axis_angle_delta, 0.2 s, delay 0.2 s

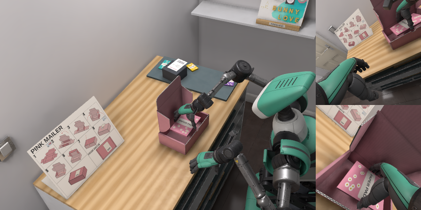R 610 59 945, 0 -1 -100, 97 -26 0, 96, tips 15 -9 124, 21 103 124, 4 103 125, -13 103 122, -27 97 106. L 443 366 1017, 0 0 -100, -100 8 0, 77, tips 15 -1 125, 21 -93 126, 4 -93 125, -12 -93 121, -28 -95 107. Base. Camera 310 1164 2173, 27 -68 -69, -95 -29 -8

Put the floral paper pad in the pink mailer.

right position: 0.6 -0.2 -5.2; rotation: 0.02 -0.41 0.91 0.2; gripper: 8.2; thumb: -0.1 2.8 0.3; index: 0.0 -0.9 0.2; middle: 0.0 -1.2 0.1; ring: 0.0 -0.5 0.1; little: 0.0 0.2 -0.1
left position: 0.0 0.0 0.0; thumb: 0.0 0.0 0.0; index: -0.1 0.1 0.0; ring: 0.0 0.0 0.0; little: 0.0 0.0 0.0
base: 0.0 0.0 0.0
